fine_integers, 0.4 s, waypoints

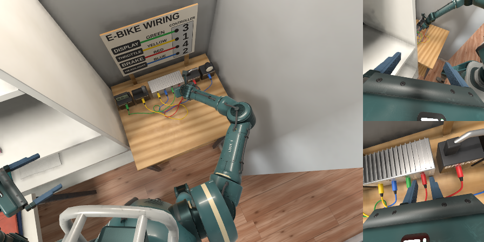R 630 -345 883, 58 0 -81, 0 -100 0, 30. L 337 212 1251, 34 -75 -56, -94 -33 -13, 110. Base. Camera 159 -171 1836, 29 -10 -95, -37 -93 -1
63041,-34472,88259,-29891,53,-9575,3032,33669,21232,125143,19457,-14778,11347,11000,0,0,0

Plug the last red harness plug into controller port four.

52428,-28891,99040,-29735,2737,-11969,3033,33596,21228,125175,19454,-14783,11355,11000,2,0,1
